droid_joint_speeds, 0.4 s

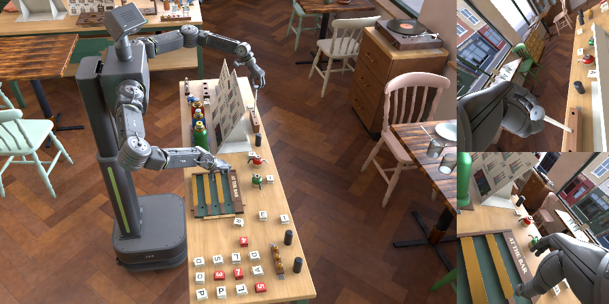R joints 68 88 -101 117 68 -25 8, 411 -340 150, 0 1 -100, 87 49 1, 62, tips 13 2 105, 20 77 105, 5 77 105, -8 34 55, -18 33 50. L joints 89 36 -99 64 106 -46 -21, 671 187 263, 0 0 -100, -74 67 -1, 22, tips 13 -22 104, 20 -57 105, 5 -56 105, -8 -34 51, -18 -33 45. Torso joints 810. Base. Camera 308 -1495 1312, 9 74 -66, 99 -13 -1

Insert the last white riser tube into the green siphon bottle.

[0.02, 0.00, -0.02, 0.00, 0.00, 0.00, 0.00, 0.22, 0.000, 0.000, 0.000, 0.000, 0.000, 0.000, 0.000, 0.000, 0.000, 0.000, 0.000, 0.000, 0.000, 0.000, 0.000, 0.34, 0.06, 0.10, 0.16, 0.06, -0.38, 0.07, 0.91, 0.000, 0.000, 0.000, 0.000, 0.000, 0.000, 0.000, 0.000, 0.000, 0.000, 0.000, -0.002, -0.001, -0.003, -0.003, 0.001, 0.000, 0.000, 0.000]
